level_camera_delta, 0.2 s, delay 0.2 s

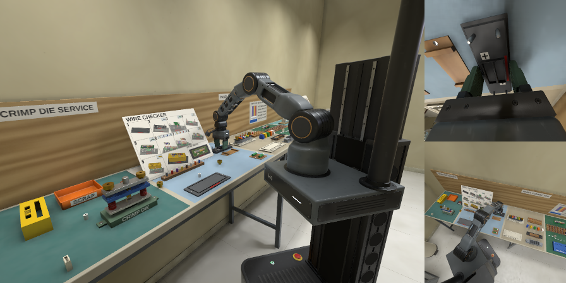R 44 341 1154, 0 100 0, -74 0 68, 52. Base. Camera 366, -1 26 97, 100 3 0

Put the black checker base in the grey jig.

R500500500500500500460
